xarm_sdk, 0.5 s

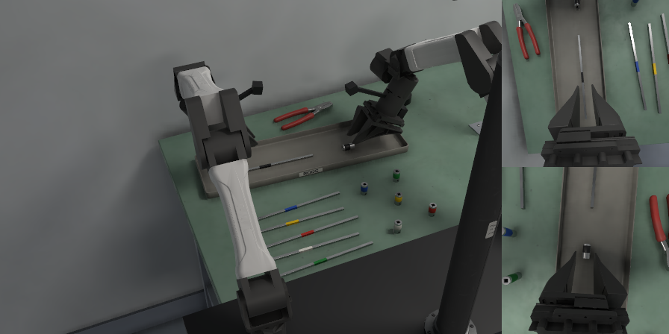R 527 -103 46, 4 47 -88, 100 -8 0, 32. L 537 157 116, 2 -47 -88, -100 8 -6, 22. Camera -517 470 989, 72 -21 -66, -33 -94 -7
right.set_servo_cartesian([527.2, -103.0, 46.2, -180.0, -28.4, 85.3])
right.set_gripper_position(361)
left.set_servo_cartesian([537.3, 157.0, 115.6, -176.1, -27.9, -96.3])
left.set_gripper_position(252)

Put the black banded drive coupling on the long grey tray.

right.set_servo_cartesian([515.7, -138.0, 119.2, -181.8, -28.3, 86.1])
left.set_servo_cartesian([537.1, 157.1, 115.6, -176.2, -27.9, -96.3])
